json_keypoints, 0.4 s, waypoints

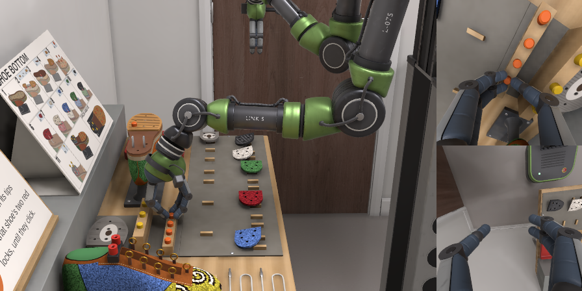R 303 -490 244, 0 0 -100, 3 100 0, 65, tips 0 -41 146, 12 40 146, -12 40 146. L 538 182 38, -4 -2 -100, 93 37 -4, 4, tips 0 11 145, 12 -12 146, -12 -10 146. Base. Camera 424 1307 710, 0 -91 -41, -100 0 -1
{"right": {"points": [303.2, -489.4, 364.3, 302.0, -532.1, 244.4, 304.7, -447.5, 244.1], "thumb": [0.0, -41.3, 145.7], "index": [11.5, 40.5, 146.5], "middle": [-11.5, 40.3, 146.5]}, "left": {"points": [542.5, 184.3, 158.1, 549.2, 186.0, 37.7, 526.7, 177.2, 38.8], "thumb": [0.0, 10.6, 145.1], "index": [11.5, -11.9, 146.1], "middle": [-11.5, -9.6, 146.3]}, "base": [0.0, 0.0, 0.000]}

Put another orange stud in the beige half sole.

{"right": {"points": [303.5, -489.3, 364.2, 302.3, -531.6, 244.4, 305.0, -447.6, 244.1], "thumb": [0.0, -41.2, 145.8], "index": [11.5, 40.4, 146.5], "middle": [-11.5, 40.7, 146.5]}, "left": {"points": [543.4, 180.9, 299.1, 548.1, 182.6, 178.8, 529.5, 175.2, 179.6], "thumb": [0.0, 7.5, 144.0], "index": [11.5, -9.9, 145.4], "middle": [-11.5, -6.6, 145.8]}, "base": [-0.1, 0.0, 0.000]}
